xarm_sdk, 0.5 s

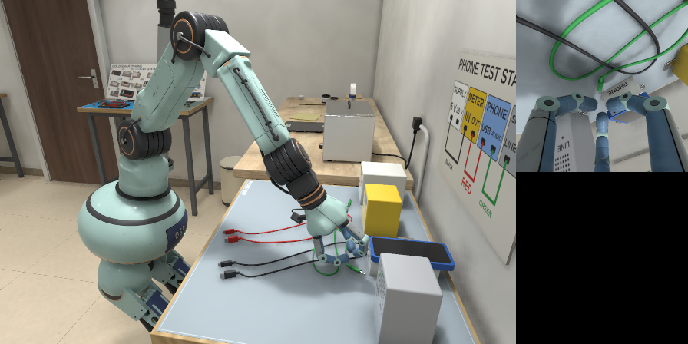R 566 -236 43, 57 1 -82, 73 46 51, 15, tips 0 -16 133, 13 8 133, -13 8 132. Base. Camera 510 -870 489, -21 90 -38, 97 22 -2
arm.set_servo_cartesian([565.5, -235.6, 43.3, 148.0, 14.8, 113.1])
arm.set_gripper_position(88)
arm.move_thumb(0.0, -15.8, 132.7)
arm.move_index(13.3, 7.7, 132.6)
arm.move_middle(-12.7, 7.8, 132.2)
base.move(0.0, 0.0, 0.0)

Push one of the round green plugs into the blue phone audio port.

arm.set_servo_cartesian([566.6, -230.9, 41.7, 156.0, 11.0, 106.9])
arm.set_gripper_position(132)
arm.move_thumb(0.0, -19.0, 132.7)
arm.move_index(15.9, 9.3, 132.6)
arm.move_middle(-16.4, 9.8, 132.4)
base.move(0.1, 0.0, 0.0)
